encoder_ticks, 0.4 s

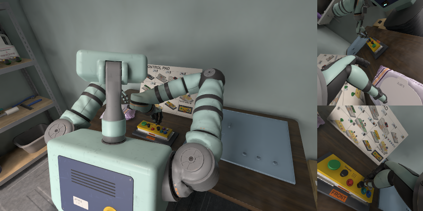R joints 134 36 -88 120 -141 119 -89, 461 15 849, 0 0 -100, 94 -34 0, 0, tips 12 36 105, 18 42 106, 3 42 105. L joints 141 19 132 77 23 137 -22, 583 307 879, 0 0 -100, 13 99 0, 81, tips 13 10 103, 18 -89 104, 3 -90 105. Torso joints 77. Base. Camera -127 -263 1342, 78 34 -52, 35 -93 -9
3570,2452,1049,3413,449,3399,1039,0,12,36,105,18,42,106,3,42,105,3656,2260,3551,2927,2309,3604,1797,81,13,10,103,18,-89,104,3,-90,105,77,0,0,2048

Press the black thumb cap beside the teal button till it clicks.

3579,2454,1055,3415,458,3404,1036,0,12,30,104,18,50,106,3,49,106,3656,2260,3552,2927,2309,3604,1797,81,13,10,103,18,-89,104,3,-90,105,77,0,0,2048
